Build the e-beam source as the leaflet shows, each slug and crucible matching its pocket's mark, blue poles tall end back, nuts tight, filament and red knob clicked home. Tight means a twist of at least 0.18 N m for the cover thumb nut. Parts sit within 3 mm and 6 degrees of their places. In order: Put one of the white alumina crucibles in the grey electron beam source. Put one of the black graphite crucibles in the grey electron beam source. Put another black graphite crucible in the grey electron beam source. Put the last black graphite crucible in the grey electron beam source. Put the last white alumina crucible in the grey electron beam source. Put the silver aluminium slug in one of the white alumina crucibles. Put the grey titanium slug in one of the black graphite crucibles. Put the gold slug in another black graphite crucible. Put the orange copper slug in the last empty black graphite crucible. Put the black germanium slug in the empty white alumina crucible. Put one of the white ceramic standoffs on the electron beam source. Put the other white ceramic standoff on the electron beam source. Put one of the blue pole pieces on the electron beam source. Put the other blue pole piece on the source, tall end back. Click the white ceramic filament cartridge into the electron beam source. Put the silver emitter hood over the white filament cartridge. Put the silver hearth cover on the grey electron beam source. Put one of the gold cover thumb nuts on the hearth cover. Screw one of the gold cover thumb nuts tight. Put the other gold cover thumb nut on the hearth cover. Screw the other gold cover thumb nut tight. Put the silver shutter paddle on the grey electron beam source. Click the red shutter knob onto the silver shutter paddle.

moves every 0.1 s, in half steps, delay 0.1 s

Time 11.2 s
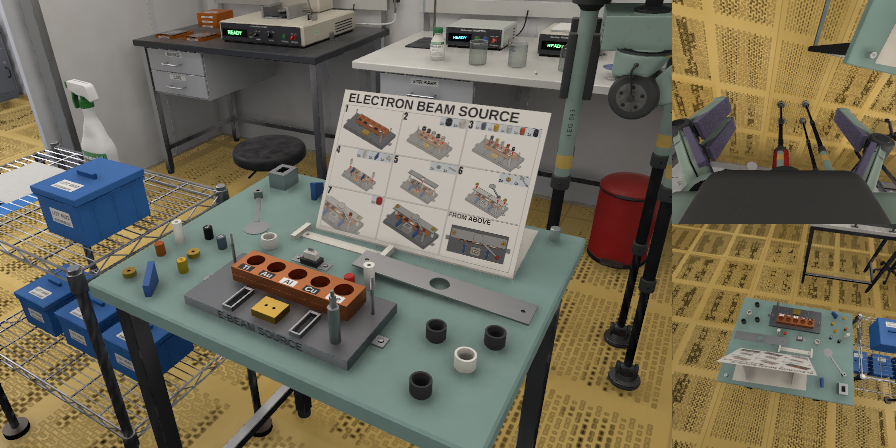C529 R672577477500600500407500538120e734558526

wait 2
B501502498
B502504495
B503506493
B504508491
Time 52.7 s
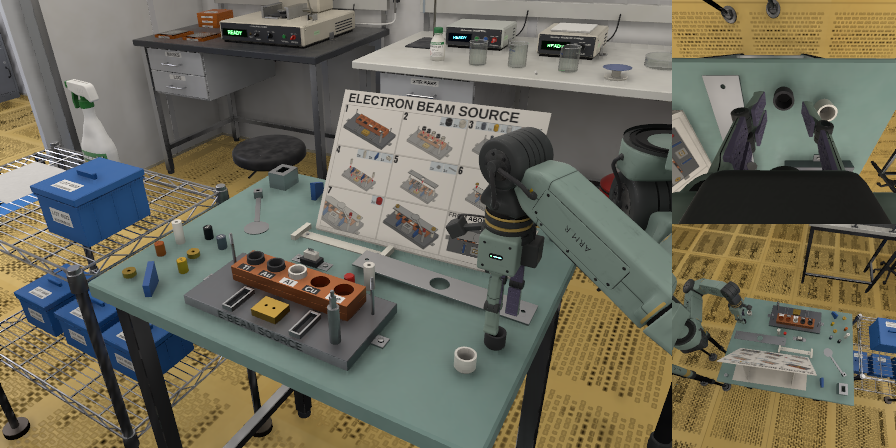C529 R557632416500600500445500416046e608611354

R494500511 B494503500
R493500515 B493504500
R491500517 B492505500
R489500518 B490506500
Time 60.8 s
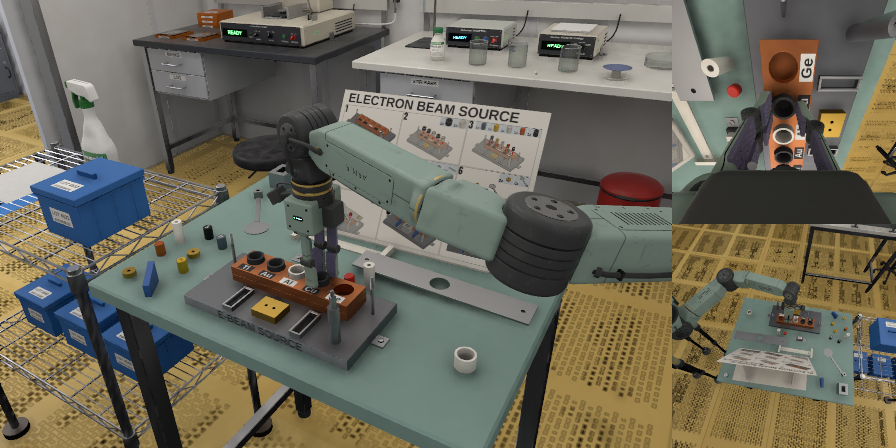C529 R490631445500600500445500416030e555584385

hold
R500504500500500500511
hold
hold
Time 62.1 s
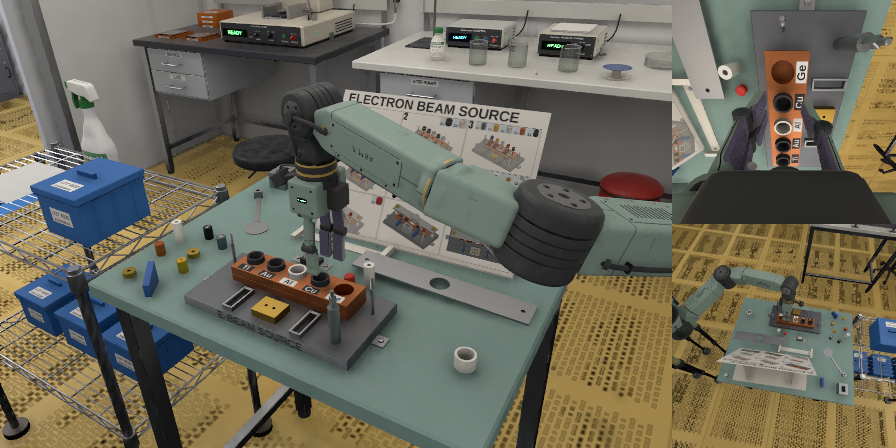C529 R493620443500600500445500416047e557579382

R581490436
R585506434e553510410
R586516432
R585524434
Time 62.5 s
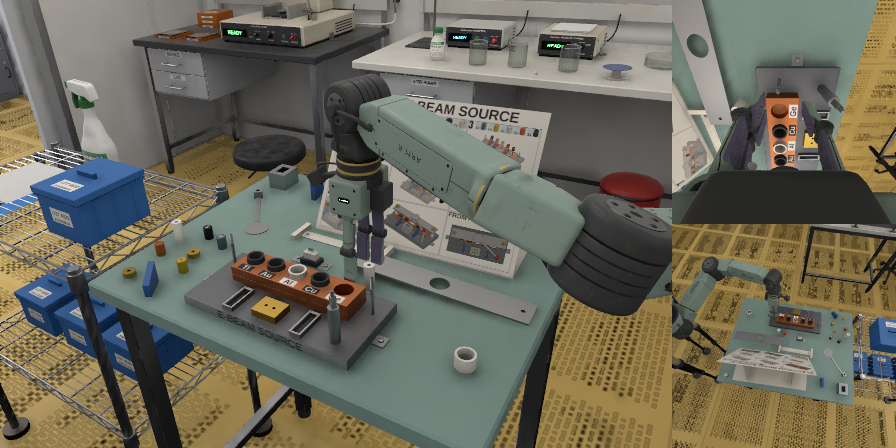C529 R509617430499600500445499416046e568577364

R585526434
R585526434
R583530434e587494435
R581536436e592490442
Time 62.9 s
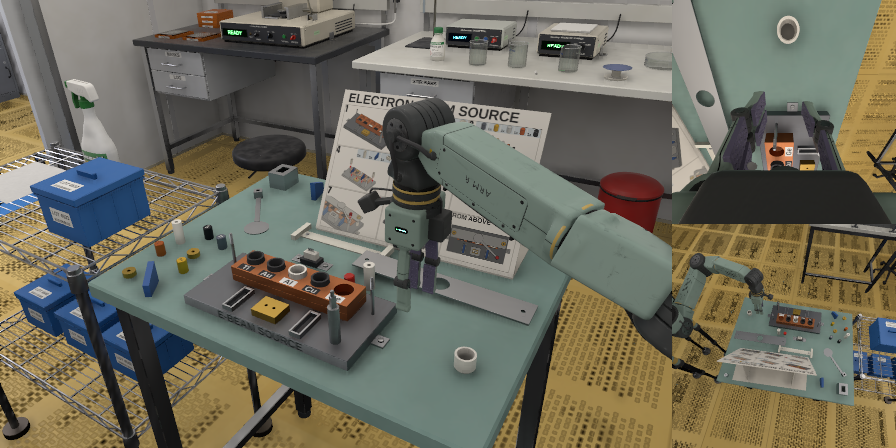C529 R527622416499600500445499416046e583581347

R569542446
R545544466
R524536482
R507516493
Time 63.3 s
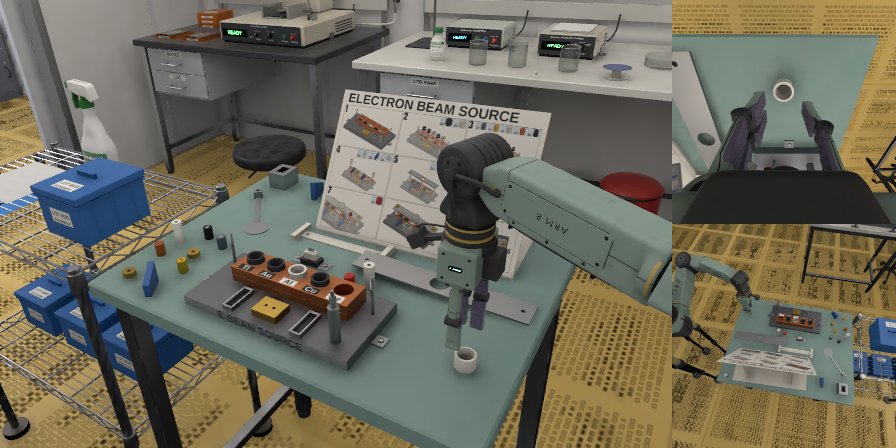C529 R542632405499600500445500416047e600583336

R502506498
hold
hold
hold
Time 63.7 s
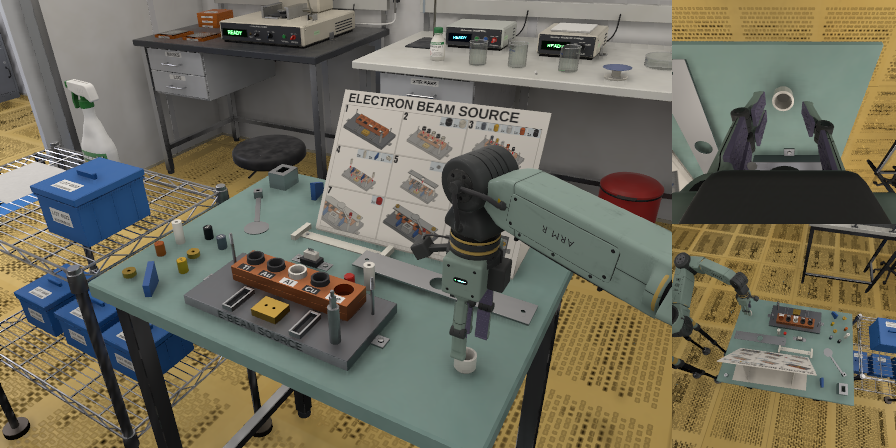C529 R542633404500600500445500416047e600583335

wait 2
R502514500
R502526500
R500528500
R500524500
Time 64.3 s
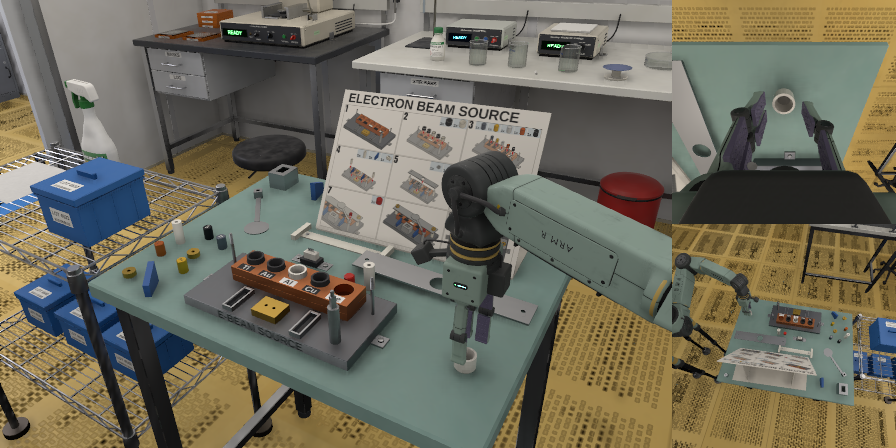C529 R543636404500600500445500416047e600585335

hold
hold
R500500500
R500500500500500500477
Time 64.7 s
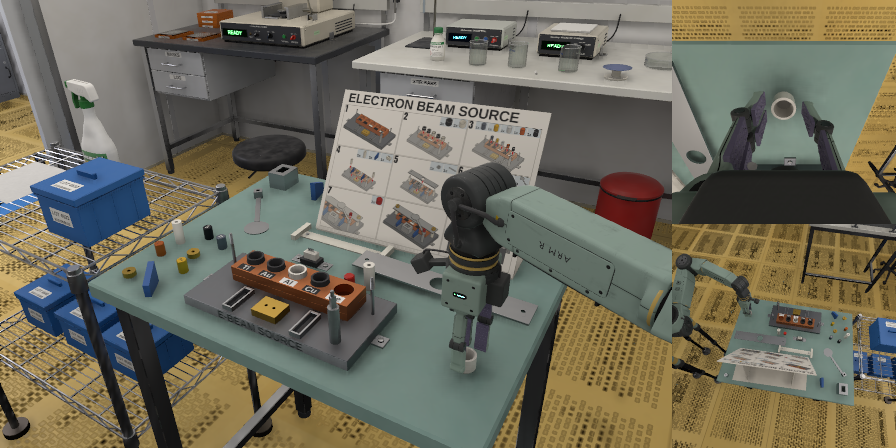C529 R543639404500600500445500416047e600586335

hold
hold
hold
hold
